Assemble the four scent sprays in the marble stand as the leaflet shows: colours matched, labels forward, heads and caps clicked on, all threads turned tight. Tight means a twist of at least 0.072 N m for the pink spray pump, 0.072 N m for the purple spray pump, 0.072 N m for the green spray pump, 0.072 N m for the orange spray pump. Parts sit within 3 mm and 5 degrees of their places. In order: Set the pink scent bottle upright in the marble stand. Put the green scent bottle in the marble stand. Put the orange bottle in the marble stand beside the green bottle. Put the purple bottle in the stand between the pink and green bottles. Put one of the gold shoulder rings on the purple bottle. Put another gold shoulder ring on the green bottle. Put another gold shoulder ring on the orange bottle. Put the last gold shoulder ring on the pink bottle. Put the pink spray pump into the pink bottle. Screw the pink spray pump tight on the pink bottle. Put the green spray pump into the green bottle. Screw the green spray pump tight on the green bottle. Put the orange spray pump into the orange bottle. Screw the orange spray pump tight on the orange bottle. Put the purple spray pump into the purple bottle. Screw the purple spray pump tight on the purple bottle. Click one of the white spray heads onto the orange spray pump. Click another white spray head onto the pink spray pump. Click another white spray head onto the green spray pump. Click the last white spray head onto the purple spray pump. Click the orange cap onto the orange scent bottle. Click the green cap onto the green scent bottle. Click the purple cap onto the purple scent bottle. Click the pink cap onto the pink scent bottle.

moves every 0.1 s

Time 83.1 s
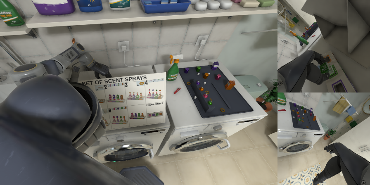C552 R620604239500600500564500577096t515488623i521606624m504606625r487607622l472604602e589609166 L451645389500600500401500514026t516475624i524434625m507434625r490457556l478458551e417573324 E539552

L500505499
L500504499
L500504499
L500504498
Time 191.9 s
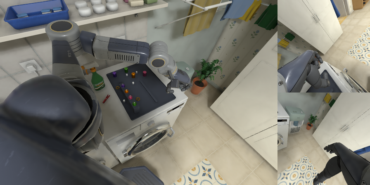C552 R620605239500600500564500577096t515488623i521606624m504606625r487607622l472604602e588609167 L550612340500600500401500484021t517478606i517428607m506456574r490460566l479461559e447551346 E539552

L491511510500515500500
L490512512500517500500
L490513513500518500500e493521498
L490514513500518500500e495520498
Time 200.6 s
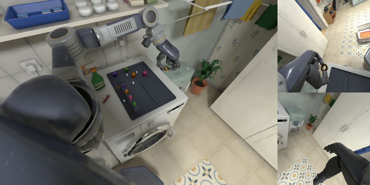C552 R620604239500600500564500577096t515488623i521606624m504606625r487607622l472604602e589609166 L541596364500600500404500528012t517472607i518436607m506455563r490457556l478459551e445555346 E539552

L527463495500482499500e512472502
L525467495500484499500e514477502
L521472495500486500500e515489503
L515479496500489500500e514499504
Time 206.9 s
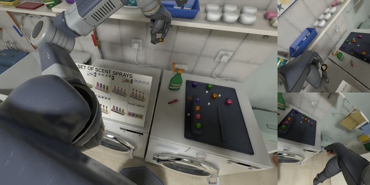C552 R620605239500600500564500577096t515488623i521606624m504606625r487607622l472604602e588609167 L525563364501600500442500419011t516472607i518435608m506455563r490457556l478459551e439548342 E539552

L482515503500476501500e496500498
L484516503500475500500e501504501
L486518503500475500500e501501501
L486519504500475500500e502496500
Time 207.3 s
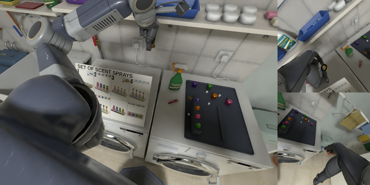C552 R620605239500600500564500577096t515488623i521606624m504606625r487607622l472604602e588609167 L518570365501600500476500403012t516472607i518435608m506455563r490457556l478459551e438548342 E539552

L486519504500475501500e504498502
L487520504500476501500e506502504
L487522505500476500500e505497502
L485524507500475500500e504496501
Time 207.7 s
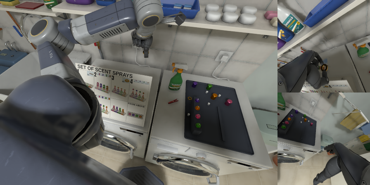C552 R620605239500600500564500577096t515488623i521606624m504606625r487607622l472604602e588609167 L512580368501600500513500401012t516472607i518435608m506455563r490457556l478459551e439547342 E539552

L484524509500475500500e504496501
L482525511500476500500e504497501
L480527513500476500500e501497500
L477529514500475500500e502497500
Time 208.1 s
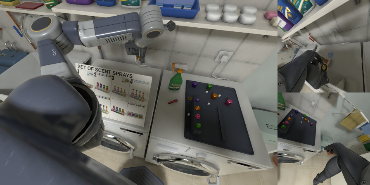C552 R620605239500600500564500577096t515488623i521606624m504606625r487607622l472604602e588609167 L505591373501600500548500413011t516472607i518435608m506455563r490457556l478459551e440546343 E539552

L475529516500475500500e501498500
L473531518500476500500e501499500
L471533520500476500500e501498500
L469534523500476500500e500504501
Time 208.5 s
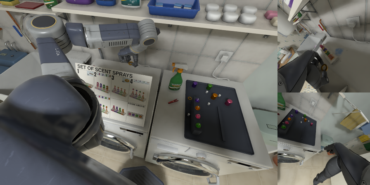C552 R620605239500600500564500577096t515488623i521606624m504606625r487607622l472604602e588609167 L493605381501600500577499437011t516472607i518435608m506455563r490457556l478459551e440545342 E539552

L467534524500476500500e501515503
L467535524500477500500e502521504
L467535524500478501500
L467535524500479501500
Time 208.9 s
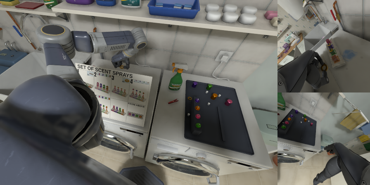C552 R620605239500600500564500577096t515488623i521606624m504606625r487607622l472604602e588609166 L479621393500600499595499468011t516472607i518435608m506455563r490457556l478459551e440553344 E539552

L469536523501480500500
L472535521501482500500
L476533517501485500500e513520505
L482529513501489500500
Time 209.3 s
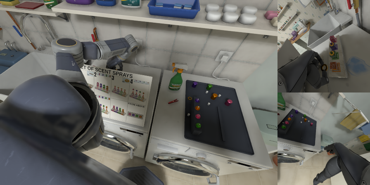C552 R620605238500600500564500577096t515488623i521606624m504606625r487607622l472604602e588609166 L467637402500600499600499495011t516472607i518435608m506455563r490457556l478459551e444564345 E539552

L489523508500492500500
L494515503
L498509501501499500500
hold
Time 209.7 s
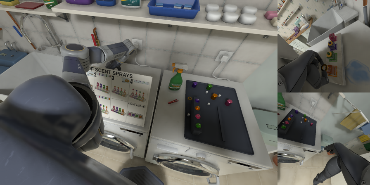C552 R620605238500600500564500577096t515488623i521606624m504606625r487607622l472604602e588609166 L464645405501600499600499502011t516472607i518435608m506455563r490457556l478459551e447569346 E539552

hold
hold
hold
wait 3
Le503495502
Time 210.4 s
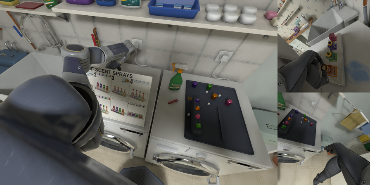C552 R620605239500600500564500577096t515488623i521606624m504606625r487607622l472604602e588609166 L464645405500600500600500502011t516472607i518435608m506455563r490457556l478459551e447569346 E539552

Le505488504
Le508482505
L501498499e508483504
Le509484504
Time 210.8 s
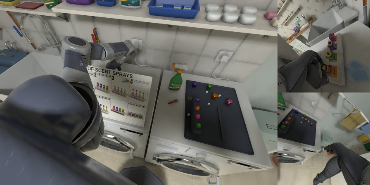C552 R620605238500600500564500577096t515488623i521606624m504606625r487607622l472604602e588609166 L464645405500600500600500502011t516472607i518435608m506455563r490457556l478459551e450563347 E539552

Le508487503
hold
hold
hold
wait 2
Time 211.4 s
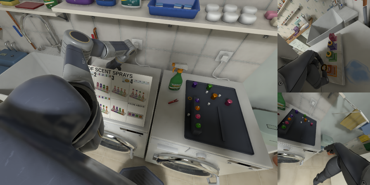C552 R620605239500600500564500577096t515488623i521606624m504606625r487607622l472604602e588609166 L464645405501600500600499502011t516472607i518435608m506455563r490457556l478459551e451559348 E539552

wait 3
L499500499
L499502500t501493496i501508497
L500504501
L500504500
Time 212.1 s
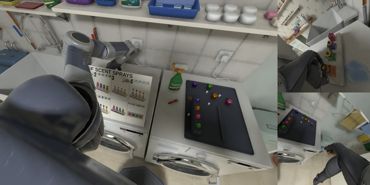C552 R620605239500600500564500577096t515488623i521606624m504606625r487607622l472604602e588609166 L464646406501600500600499502011t516471606i517435608m506455563r490457556l478459551e452560348 E539552

L499503498
L498503497
L497503496
L498504497
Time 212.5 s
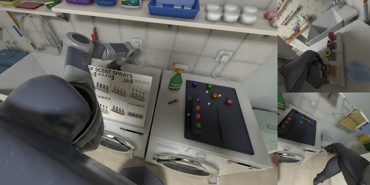C552 R620605238500600500564500577096t515488623i521606624m504606625r487607622l472604602e588609166 L463648405500600500600500502011t517471606i517435608m506455563r490457556l478459551e451561348 E539552

L500504499e505502502
L501506500e507501502
L500508500e504505501
L499499500t501494498i502510496
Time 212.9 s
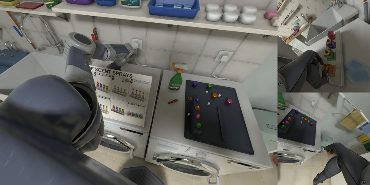C552 R620605239500600500564500577096t515488623i521606624m504606625r487607622l472604602e588609167 L463649405500600500600500502010t517470605i517435608m506455563r490457556l478459551e453561348 E539552

L499494499i502508497
hold
Li501509496
hold
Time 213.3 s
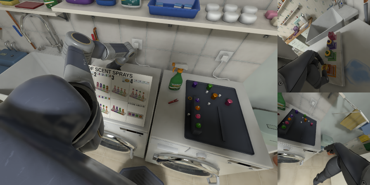C552 R620605238500600500564500577096t515488623i521606624m504606625r487607622l472604602e589609166 L463648405501600500600499502009t517470605i518435609m506455563r490457556l478459551e452561348 E539552

hold
hold
L500495499
L500492499
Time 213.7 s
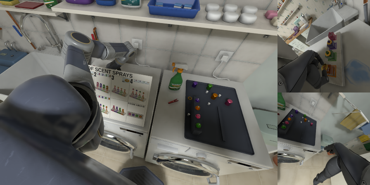C552 R620605238500600500564500577096t515488623i521606624m504606625r487607622l472604602e589609166 L463647405500600500600500502009t517469605i517435609m506455563r490457556l478459551e452560348 E539552

L499491499t500496499i502510494
L499491499
L500494499
hold
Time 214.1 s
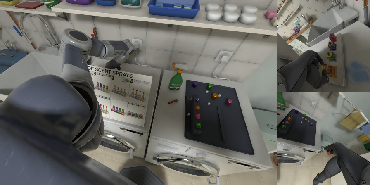C552 R620605239500600500564500577096t515488623i521606624m504606625r487607622l472604602e589609166 L463644405501600500600499502009t517470605i517435609m506455563r490457556l478459551e451558348 E539552

hold
hold
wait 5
L501502498
L503505498
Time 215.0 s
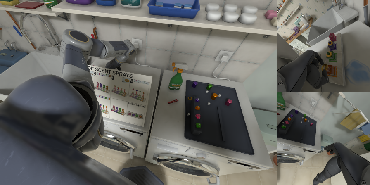C552 R620605239500600500564500577096t515488623i521606624m504606625r487607622l472604602e589609166 L464645405501600500600499502010t517470605i517435609m506455563r490457556l478459551e451559348 E539552

L503505499
L501504499
L499503499
L499503499t499496500i502510494
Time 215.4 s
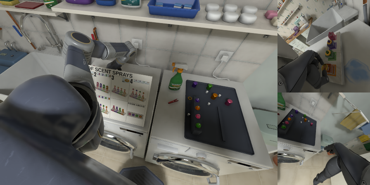C552 R620605239500600500564500577096t515488623i521606624m504606625r487607622l472604602e589609166 L464647405500600500600500502010t517470606i517436609m506455563r490457556l478459551e452560348 E539552

hold
hold
hold
L500501499500500500500t500493497
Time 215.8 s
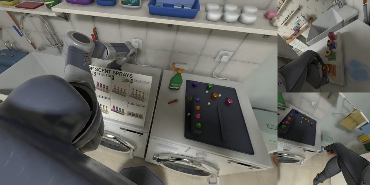C552 R620605239500600500564500577096t515488623i521606624m504606625r487607622l472604602e589609167 L464647405500600500600500502011t516472608i518436607m506455563r490457556l478459551e452561348 E539552

L500499499
L499497499
L498494499
L497492498
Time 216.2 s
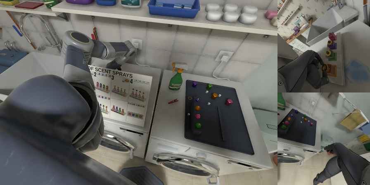C552 R620605238500600500564500577096t515488623i521606624m504606625r487607622l472604602e589609166 L464646405500600500600500502011t516472607i518436607m506455563r490457556l478459551e452560348 E539552

L497493498
L499495499
hold
hold
hold
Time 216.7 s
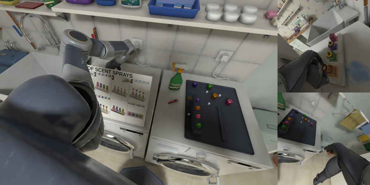C552 R620605239500600500564500577096t515488623i521606624m504606625r487607622l472604602e589609166 L463644405500600500600500502011t516472607i518436607m506455563r490457556l478459551e451559348 E539552

L499499499
hold
hold
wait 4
L500501500
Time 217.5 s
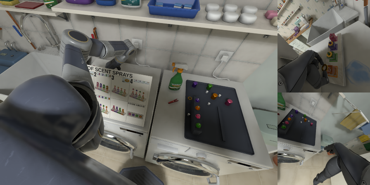C552 R620605239500600500564500577096t515488623i521606624m504606625r487607622l472604602e589609166 L463644405500600500600500502011t516472607i518436607m506455563r490457556l478459551e451559348 E539552

L501503501
L501504501
L500504499
L499504498
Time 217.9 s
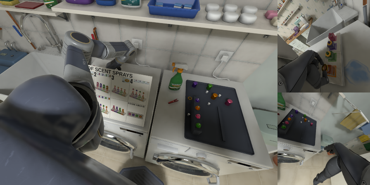C552 R620605238500600500564500577096t515488623i521606624m504606625r487607622l472604602e589609166 L464646405500600500600500502011t516472607i518436607m506455563r490457556l478459551e452560348 E539552

L498504497
L497503497
L498503498
L500504499e505502502
